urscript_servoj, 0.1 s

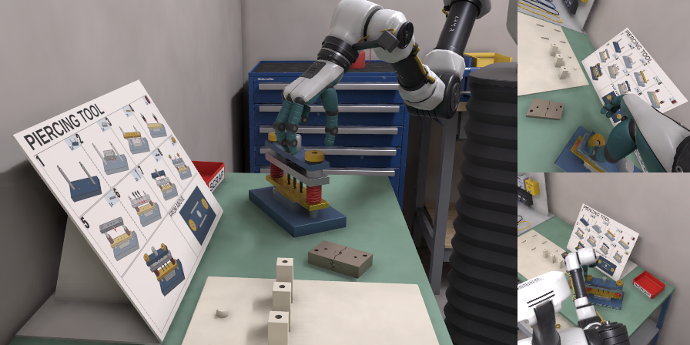R joints 36 1 89 -13 -90 20, 587 -280 1029, 0 0 -100, 91 -42 0, 64, tips 15 8 125, 23 86 125, 6 86 125, -10 40 66, -21 39 60. Torso joints 426. Base. Camera 1341 159 1263, -77 -56 -31, -58 81 -2
servoj([0.6220, 0.0199, 1.5546, -0.2327, -1.5742, 0.3492])
rq_move(86)
set_thumb([0.015, 0.008, 0.125])
set_index([0.023, 0.086, 0.125])
set_middle([0.006, 0.086, 0.125])
set_ring([-0.010, 0.040, 0.066])
set_little([-0.021, 0.039, 0.060])
set_torso([0.426])
set_base([0.000, 0.000, 0.0000])

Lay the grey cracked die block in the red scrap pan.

servoj([0.6478, -0.0216, 1.4629, -0.1941, -1.4869, 0.2509])
rq_move(85)
set_middle([0.007, 0.086, 0.125])
set_little([-0.021, 0.039, 0.059])
set_base([0.000, 0.000, -0.0002])
